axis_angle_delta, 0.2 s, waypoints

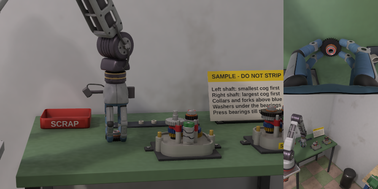R 688 293 15, 0 0 -100, 1 100 0, 41, tips 19 -28 147, 18 29 146, -18 29 146, -18 -29 146. Camera 581 -983 406, 14 97 -21, 99 -14 0

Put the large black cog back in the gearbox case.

position: 0.0 0.0 -0.2; rotation: -0.54 0.76 0.35 0.1; gripper: 2.7; thumb: -0.1 0.3 -0.1; index: 0.0 -0.4 -0.1; middle: 0.0 -0.5 -0.1; ring: 0.0 0.5 0.0
